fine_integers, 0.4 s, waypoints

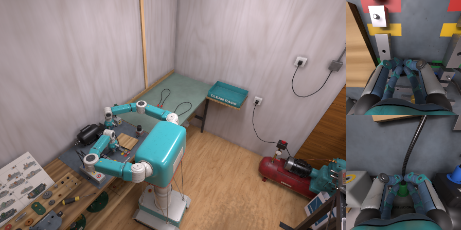R 608 -126 910, 11 -1 -99, 81 58 8, 14, tips 0 -10 121, 10 0 122, 0 17 124, -18 0 123. L 435 43 883, -1 -9 -100, -59 81 -7, 6, tips 0 10 123, 10 0 123, 0 -10 123, -10 0 123. Base. Camera -404 854 2226, 28 -70 -65, -92 -40 4
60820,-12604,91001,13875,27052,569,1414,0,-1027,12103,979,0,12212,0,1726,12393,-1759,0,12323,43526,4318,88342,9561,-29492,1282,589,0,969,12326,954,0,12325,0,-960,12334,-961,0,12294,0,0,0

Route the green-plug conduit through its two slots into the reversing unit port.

61296,-12702,91054,13795,26947,670,13,0,-425,11653,-123,0,11262,0,-266,11197,138,0,11224,43737,4339,88238,9735,-29360,1343,541,0,988,12344,919,0,12310,0,-1014,12325,-945,0,12277,-4,-3,1
